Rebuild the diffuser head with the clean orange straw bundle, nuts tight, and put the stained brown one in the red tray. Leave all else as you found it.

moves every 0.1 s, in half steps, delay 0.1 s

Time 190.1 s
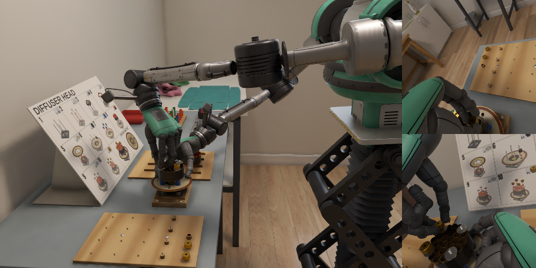C520 R478604460492550414400500509044t518507625i516588626m506544572r490541564l479539558e566568558 L472590451500600500439500579009t516467624i525443626m505442625r490457556l478458551e529528432

L500500500500582500500t499502500i499498500m500497500
L501502498500602497500t500503500m500497500
L500500500500614497500t500504500i500497499m500496500e497466411
L500500500498620499500t500502500i500497499
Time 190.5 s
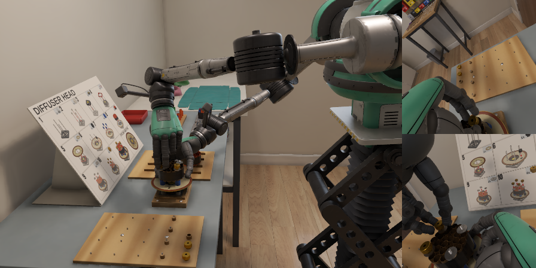C520 R478604460492550414400500509044t518507625i516588626m506544572r490541564l479539558e566568558 L472590451500600500503500600015t516469624i524441626m505439625r490457556l478458551e527522415

L500500500500622500500i500495500r500501502l500501501e509460406
L502500501501622498500i500496500m500498500r500503503l500501504
L502500501501622498500t499501500r500502506l500501503e526468401
L500500500501622498500i500499500m501498501r500501504l501501505
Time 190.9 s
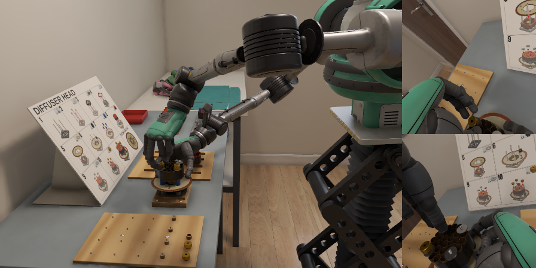C520 R478604460492550414400500509044t518507625i516588626m506544572r490541564l479539558e566568558 L471590451500600500579500562019t516470624i524436625m505436624r490460559l478460554e530515396

L501500498501622498500r500500503e542480404
L501498498501620498500r500500502l500500503
L500498500503616500500r500500502l500500502e537486437
L499500502503598500500r500500502e526484459
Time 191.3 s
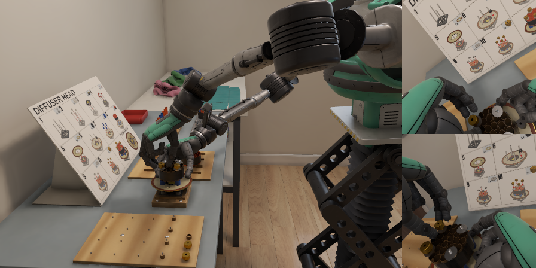C520 R478604460492550414400500509044t518507625i516588626m506544572r490541564l479539558e566568558 L472590451501600499600499491021t515471624i524436625m506435625r490460563l478460557e537512382

L497498500502578501500r500500502
L497500500502566501500r500500502l501500501
L496496499503564500500r500500502
L496498499500562500500
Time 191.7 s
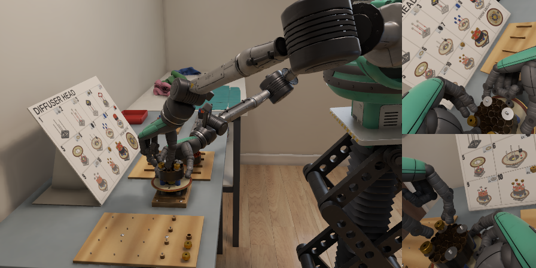C520 R478604460492550414400500509044t518507625i516588626m506544572r490541564l479539558e566568558 L472590451500600500575499434021t515471624i524436625m506435625r490460565l479460559e541510376

L497500500500564500500l500501501
L499502502500564500500e500564500
L500502500500570500500e498580509
L500502497500586500500
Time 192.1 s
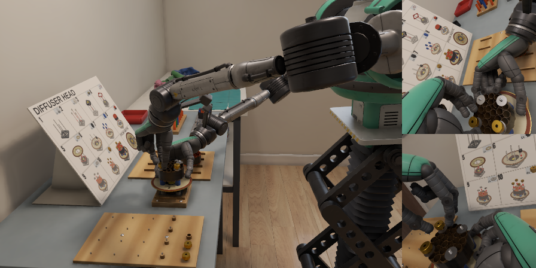C520 R478604460492550414400500509044t518507625i516588626m506544572r490541564l479539558e566568558 L472590451500600499544499410021t515471624i524436625m506435625r490460566l479461560e540517376

L500502500500604500500
L499498504500616500500
L500500503500618500500t500498500i499503500m500503500
L500500503500606500500t500496500i499505500m500505500
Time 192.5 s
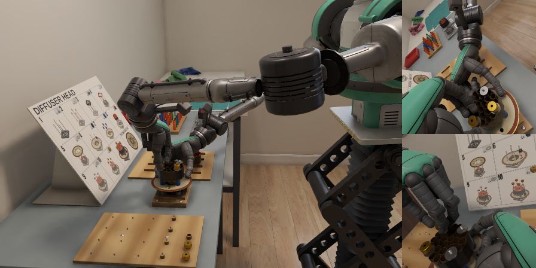C520 R478604460492550414400500509044t518507625i516588626m506544572r490541564l479539558e566568558 L472590451500600500462500407020t515471624i524436625m506435625r490460566l479461560e532529394

L500500500498590499500m500505500
L498498499497578500500t500496500i500504500m500505500
L500496500496552502500t500498499i500500499m500501499l500500499
L499496502496524502500t500494498i500502499m500502498r500500498l500499498
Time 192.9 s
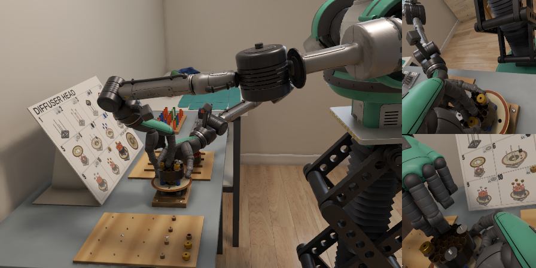C520 R478604460492550414400500509044t518506625i516587626m506544572r490541564l479539558e566568558 L472590451500600501420501440013t516469624i523441625m506441625r490460566l478461560e527529417

Lt501488496i499504498m499503497r500500497l501500497
Lt501487496m499504498r500500497l501499497
Li499504499m500504499r500500497
L497498500499496502500t500489497m500504499r500500497l501499498
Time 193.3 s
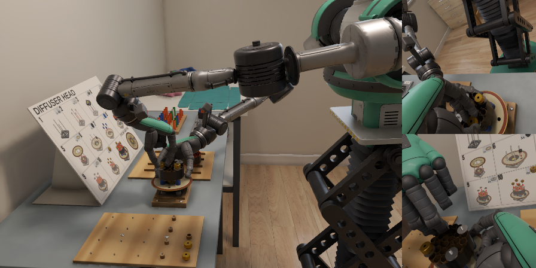C520 R478604460492550414400500509044t518506625i516587626m506544572r490541564l479539558e566568558 L472590451500600501419501442008t516466623i523443624m506442624r490460563l479461557e527528420

L497500500499472502500r500500497l500500498
L497500500499444502500t500489497i500504499m500505498r500500497l500500498e507500396
L498500499500426500500r500500497l500500498
L500500500500410500500m500506498l500499498
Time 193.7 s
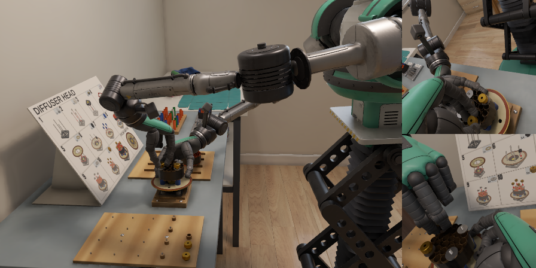C520 R478604460492550414400500510044t518507625i516588626m506544572r490541564l479539558e566568558 L472590451500600499442499419008t516466624i523443624m506442624r490460559l479460554e529529403

L499500502500394500500t500488497i499505499r500499498l500499498e547496370
L499498502502388501500
L499498502502392501500e543470408
L499498502502400501500i499505498r500499499l500499499
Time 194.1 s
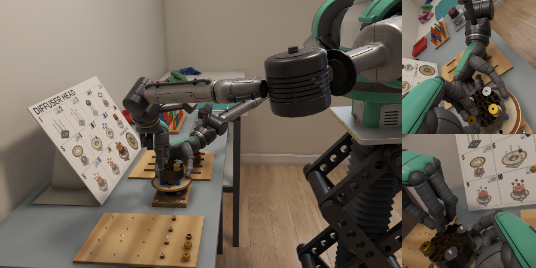C520 R478604460491550414400500510044t518507625i516588626m506544572r490541564l479539558e566568558 L472590451500600498514498401007t516465624i524444625m506442625r490459558l478459552e538526380

L499498502503414503500
L497498500504424501500e513462475
L497498500503428500500r499499499
L497500500501428498500e499462502
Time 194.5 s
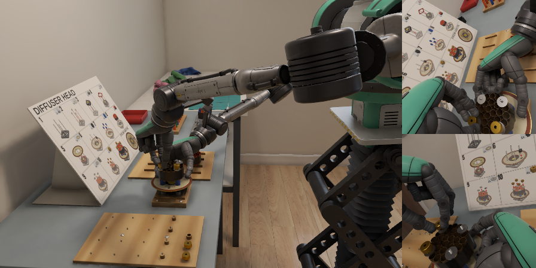C520 R478604460492550414400500510044t518507625i516588626m506544572r490541564l479539558e566568558 L472590451500600500560500420007t516465624i524444625m506442625r490458557l478458551e542520374

L499500502498428499500
L499500502498430499500
L497500500500422500500
L498500499500404500500e475508536
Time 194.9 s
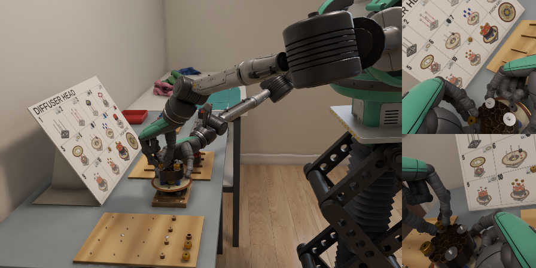C520 R478604460492550414400500509044t518507625i516588626m506544572r490541564l479539558e566567558 L472590451501600500591499460007t515465624i524444625m506442625r490458556l478458551e541515375

L497500500499388502500t501489496r500499499
L497500500499380502500m500507497e456512578
L497500500499378502500
L500500500498376499500e462520598
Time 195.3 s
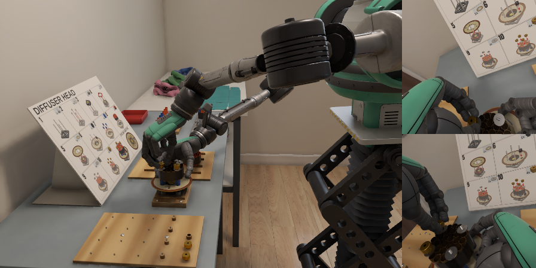C520 R478604460492550414400500509044t518507625i516588626m506544572r490541564l479539558e566568558 L471590451499600501589500546007t516466624i524444624m507442625r490457556l478458551e533519389

L500500500498376499500
L500500500498376499500
L502502501498376499500e485530608
L502500501498378499500
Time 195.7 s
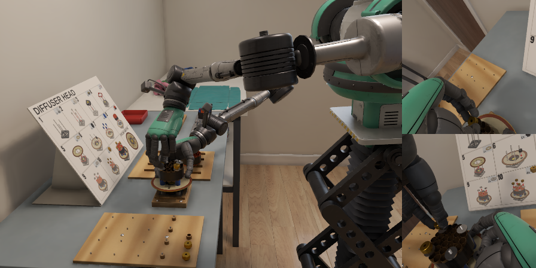C520 R478604460492550414400500509044t518507625i516588626m506544572r490541564l479539558e566568558 L471590451500600500520500598007t516466624i524444624m507442625r490457556l478458551e527525410

L502500501500384500500
L503502500500396500500e505514590
L502502501500408500500e509498591
L499496502500432500500
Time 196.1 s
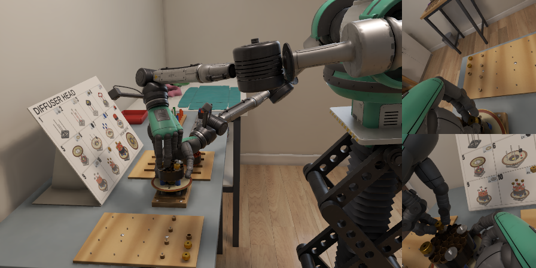C520 R478604460492550414400500509044t518506625i516587626m506544572r490541564l479539558e566568558 L472590451500600500447500585007t516465624i524444625m507442625r490457556l478458551e528527430

L500496500502466501500
L500496500502490501500
L498494499500500500500
L498490499e499488502
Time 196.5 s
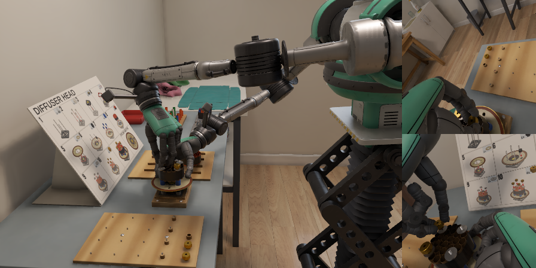C520 R478604460492550414400500509044t518506625i516587626m506544572r490541564l479539558e566568558 L472590451500600500434500576007t516465624i524444625m507442625r490457556l478458551e529527434

L498488499t500493498i499503499m499505498e498484496
L498486499e496484492
L498484499e497486495
L500486497e497488495
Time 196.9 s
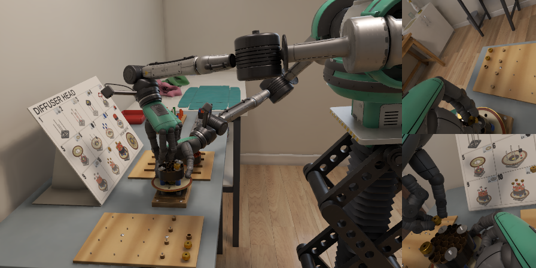C520 R478604460492550414400500509044t518506625i516587626m506544572r490541564l479539558e566568558 L472587451500600500435500576008t516466624i524444625m506442625r490457556l478458551e528525434

Le497492497
hold
hold
hold
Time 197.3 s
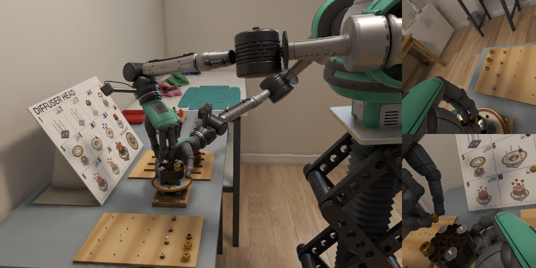C520 R478604460492550414400500509044t518506625i516587626m506544572r490541564l479539558e566568558 L472586451500600500435500576008t516466624i523444625m506442625r490457556l478458551e528523433

L503494490500522500500
L509488476500544500500
L515488463500564500500e490456394
L522496456501580498500t500491497i499504499e499444392
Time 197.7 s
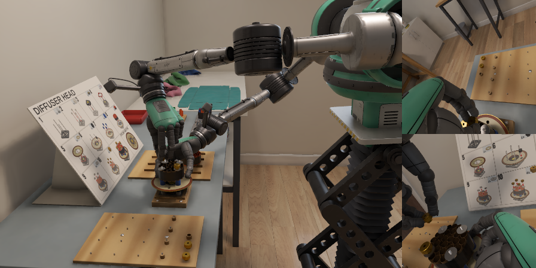C520 R478604460492550414400500509044t518506625i516587626m506544572r490541564l479539558e566568558 L473584448500600500452500588008t516466624i523444625m506442625r490457556l478458551e527520425

L527502449500592497500t500489496i499505498m500506497e510444388
L531502445500602497500t500488496e524450379
L532502443500610497500
L533504442500612497500
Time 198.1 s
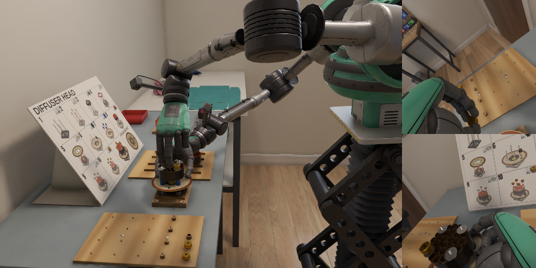C520 R478604460492550414400500509044t518506625i516587626m506544572r490541564l479539558e566568558 L479584436500600500528500596007t516465624i523444624m506443624r490457556l478458551e531508394

L532504441501612498500
L533506442501612498500
L534514445501612498500
L534526445500610500500e624542377
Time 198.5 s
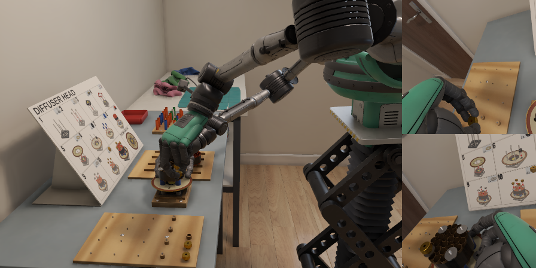C520 R478604460492550414400500509044t518506625i516587626m506544572r490541564l479539558e566568558 L486586424501600500588499547007t516465624i524444624m506443624r490457556l478458551e549506367

L528542448500600500500e618554403
L520564457502574501500e585550443
L509578474502546501500
L503586487500520500500
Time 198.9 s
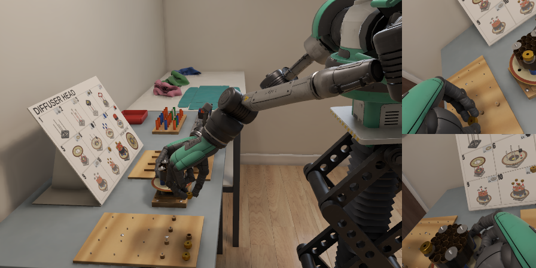C520 R478604460492550414400500509044t518507625i516588626m506544572r490541564l479539558e566567558 L491597416500600500600500493007t516465624i524444624m506443624r490457556l478458551e566516354

L500580497
L500558500
L498538499
L498524499t499491497
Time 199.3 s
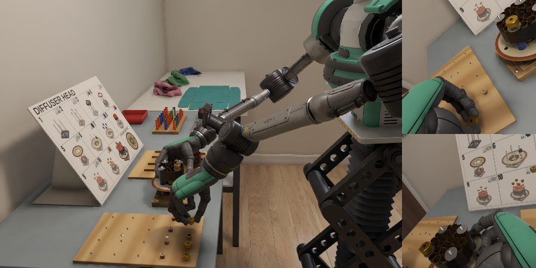C520 R478604460492550414400500509044t518506625i516587626m506544572r490541564l479539558e566567558 L491609415500600499600500491007t516465624i523444624m506443624r490457556l478458551e563519356

L500516500t500495498i499502499m500503498
L500508500t500499500i500501500m500501500
Lt501500500i500499500m500499500
Lt500501500i500498500m500498500
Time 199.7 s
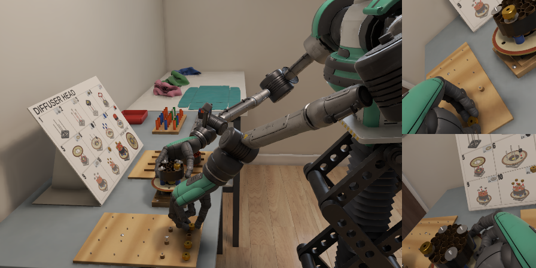C520 R478604460492550414400500509044t518506625i516588626m506544572r490541564l479539558e566567558 L491612415500600500600500491009t516467624i523444625m506442625r490457556l478458551e562520356

Lt500501500i500497500m500498500
Lt500502500i500497500m500497500
Lt500505500i500493500m500493500r500502502l500501502
Lt499505500r500501504
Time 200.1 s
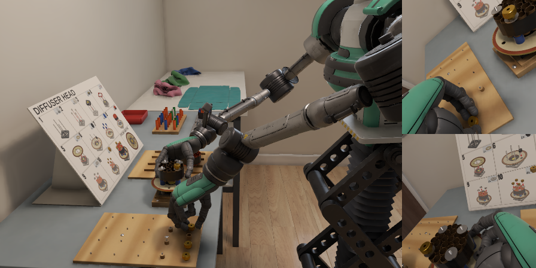C520 R478604460492550414400500509044t518506625i516588626m506544572r490541564l479539558e566567558 L491612415500600500600500491016t516469624i524439624m506438624r490457556l478458551e562520356

Li500494501m500495501r500503505l501502506
Lr500501506l501501503
hold
Lr500500504l501501503
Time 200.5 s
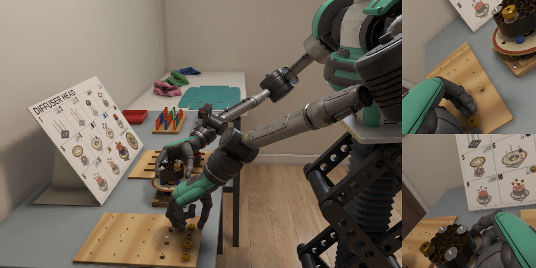C520 R478604460492550414400500509044t518506625i516588626m506544572r490541564l479539558e566567558 L491612415500600500600500491025t515473624i524433625m506433625r490460563l478460556e562520356

hold
Lr500500502
Lr500500501l500500502
L500494500500502500500r500500501l500500501
L500482500
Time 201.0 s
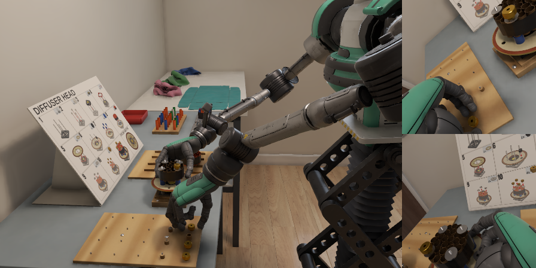C520 R478604460492550414400500509044t518506625i516588626m506544572r490541564l479539558e566567558 L491612415500600500600500491025t515473624i524433625m506433625r490460566l479461559e562520356

L499468502500512500500
L497458503500532500500
L497454503501548498500
L496454505501558498500
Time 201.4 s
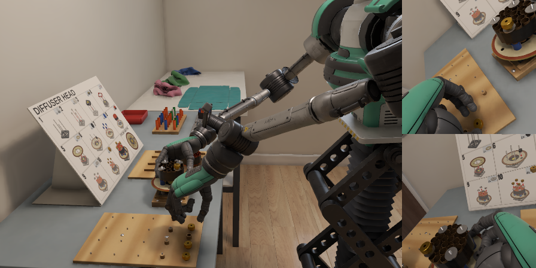C520 R478604460492550414400500509044t518506625i516588626m506544572r490541564l479539558e566567558 L491607415500600499598500480025t515473624i524433625m506433625r490460566l479461559e565518355

L496454505500562500500
L496454505499564502500
L495456509500564500500e500496500
L494458513500566500500e490510505
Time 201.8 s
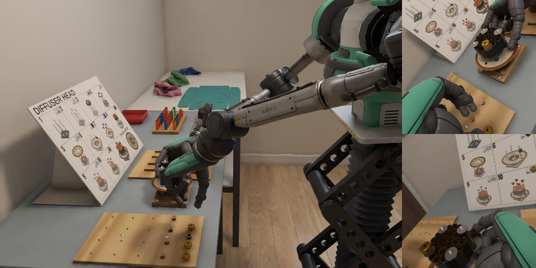C520 R478604460492550414400500509044t518507625i516588626m506544572r490541564l479539558e566567558 L490596417500600499578500437025t515473624i524433625m506433625r490460566l479461559e568514353

L496460517501570498500e482512509
L494460526501582498500e461508522
L489462541501598498500e435504540
L486468557501608498500e410506563
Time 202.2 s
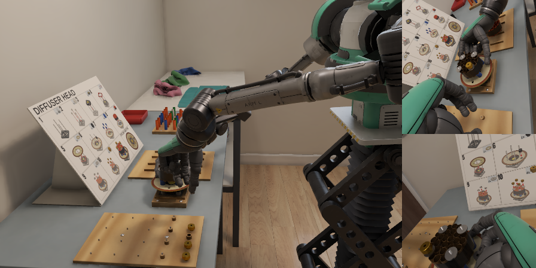C520 R478604460492550414400500509044t518507625i516588626m506544572r490541564l479539558e566568558 L489588420500600499542499409025t515473624i524433625m506433625r490460566l479461559e564516355

L484480565500610500500e397504585
L482488574500608500500e395508605
L480494580500608500500e397512628
L483500580500604500500e411514640
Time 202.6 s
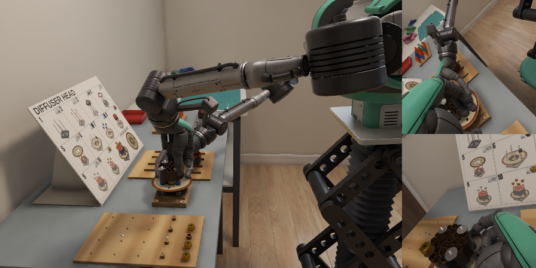C520 R478604460492550414400500509044t518506625i516587626m506544572r490541564l479539558e566568558 L486583435500600500458500409025t515473624i524433625m506433625r490460566l479461559e539518378

L481502575500598500500e432510646
L485508558500578500500
L492518540498554499500
L495516519497528500500
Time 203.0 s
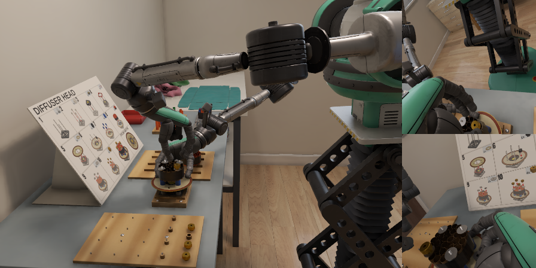C520 R478604460492550414400500509044t518506625i516587626m506544572r490541564l479539558e566568558 L482584448500600501415501447025t515473624i524433625m506433625r490460566l479461559e529520399

L498508506499510502500
hold
hold
hold
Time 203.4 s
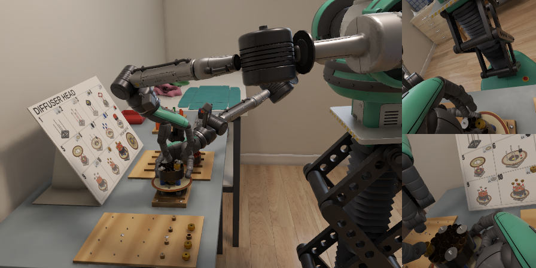C520 R478604460492550414400500509044t518506625i516587626m506544572r490541564l479539558e566568558 L482586450500600500409500459025t515473624i524433625m506433625r490460566l479461559e528521405

hold
L498500499
L497502497
hold
hold
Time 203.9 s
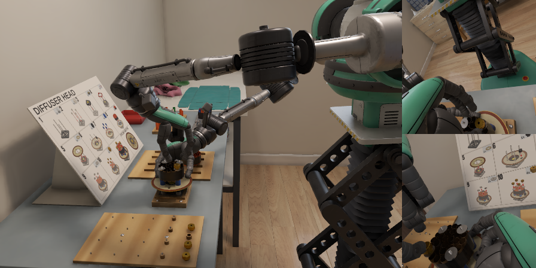C520 R478604460492550414400500509044t518506625i516587626m506544572r490541564l479539558e566568558 L482586450500600500409500458025t515473624i524433625m506433625r490460566l479461559e528521405

hold
L500506500
L502512501
L502516501
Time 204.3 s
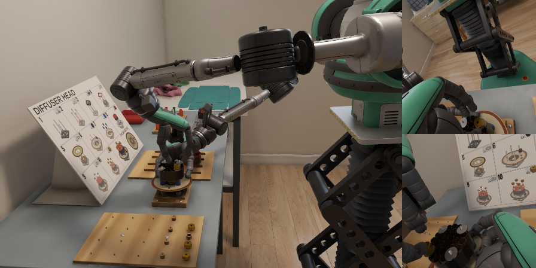C520 R478604460492550414400500509044t518506625i516587626m506544572r490541564l479539558e566568558 L482587450500600500409500458025t515473624i524433625m506433625r490460566l479461559e528522406

L500516500
L500516500
L502514501t500498500i500503500m500503500
L500508500t500496500i500505500m500505500
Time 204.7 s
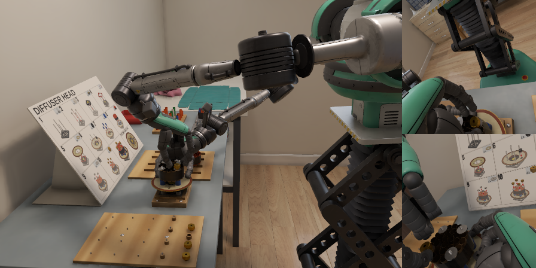C520 R478604460492550414400500509044t518506625i516587626m506544572r490541564l479539558e566568558 L482590450500600500409500458025t515473624i524433625m506433625r490460566l479461559e528523406

Li500505500m500505500
L500500500t500496500i500505500m500506500
L500500500t500497500i500505500m500505500
Lt500499500
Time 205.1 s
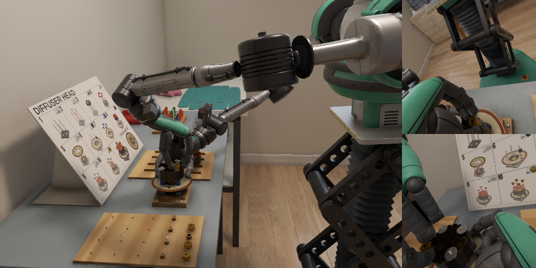C520 R478604460492550414400500509044t518506625i516587626m506544572r490541564l479539558e566568558 L482591450500600500409500458015t515469624i524439626m506439626r490460566l479461559e528524406

Lt500497499i500501499m500501499
Lt500493498i499502499m500502498r500500497l500499498
Lt501488496i499504498m500504497l501500497
Lt501488496r500500497
Lt501488496i499505498m500505498r500500497l501499498
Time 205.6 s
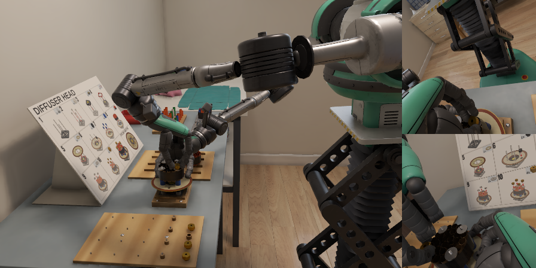C520 R478604460492550414400500509044t518506625i516587626m506544572r490541564l479539558e566567558 L482591450500600500409500458009t516466623i523443625m506443624r490460563l479461557e528524406

Li499505498r500500497l501500498
Ll500500498
Lr500500497l500500498
Lt500489497l500500498
L500500500500492500500
L498500499500450500500r500499498l500499498e508492450
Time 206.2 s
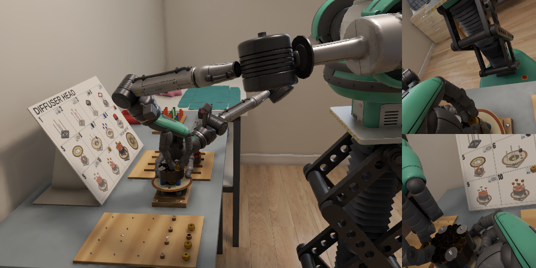C520 R478604460492550414400500509044t518506625i516587626m506544572r490541564l479539558e566567558 L482591450500600500409500458008t516467623i523443624m507443624r490460559l479460554e528524406

L497500497500406500500
L497500497500380500500t501491497i500504499m499503499r500499498
L497500497502376501500t502490497m499505498r500499499l500499499e551482381
L498500499502378501500i499505499
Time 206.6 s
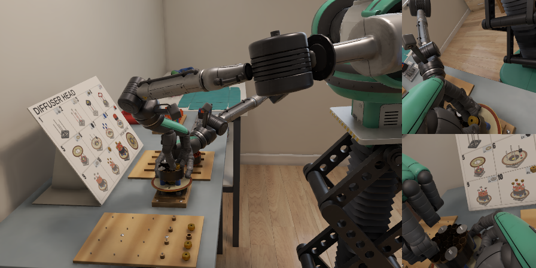C520 R478604460492550414400500509044t518507625i516588626m506544572r490541564l479539558e566568558 L482591450500600499454499411008t514466623i524443625m506442624r490459557l478459552e535521385

L498500499502384501500r500499499l500499499e548466418
L500500500502402501500i498506498r499499499
L500500500502424501500e523458470
L497500500502436501500e509446492
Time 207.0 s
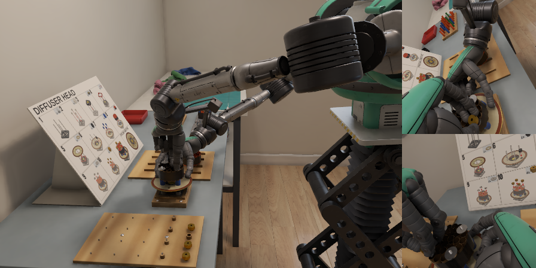C520 R478604460492550414400500509044t518507625i516588626m506544572r490541564l479539558e566568558 L482591450500600499521499402007t514465623i524442625m506443624r490458556l478458551e542516373

L498500499502438501500t504490497r500499499
L498500499500440500500e499446510
L500500500500444500500e500478503
Re501500498 L500500500500446500500e504512493
